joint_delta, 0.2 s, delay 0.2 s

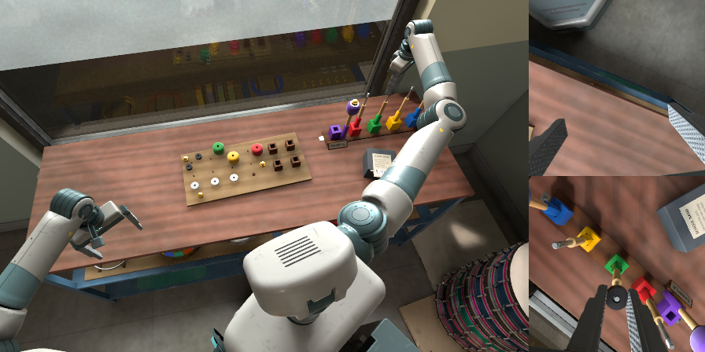R joints 65 86 -52 51 -100 100 141, 380 -889 265, 0 0 -100, -5 100 0, 25. L joints 91 46 -86 110 -88 94 -116, 570 234 253, 0 0 -100, 0 100 0, 128. Torso joints 744. Base. Camera 42 91 1176, 37 -32 -87, -67 -74 -1

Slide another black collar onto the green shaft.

R432508469507564423507490 B500500500
